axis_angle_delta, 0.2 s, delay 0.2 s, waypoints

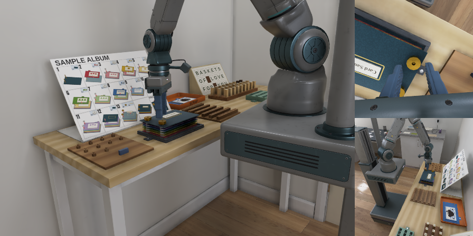R 429 140 90, 0 1 -100, -42 91 1, 36. Base. Camera -168 797 338, 60 -74 -29, -78 -62 -4

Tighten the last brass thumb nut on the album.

position: -0.5 -1.6 3.4; rotation: 0.00 -0.01 1.00 50.5; gripper: 7.8
base: 0.0 0.0 -0.1
